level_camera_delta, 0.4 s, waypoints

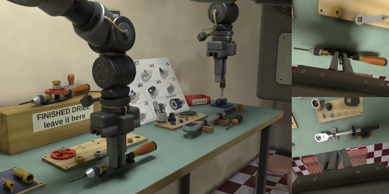R 242 144 999, 0 100 1, 62 0 78, 14. L -67 290 671, 1 100 0, 70 -1 72, 13. Camera 1033, 0 20 98, 100 0 0

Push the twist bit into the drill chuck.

R501500500500500500500 L500514501500500501493
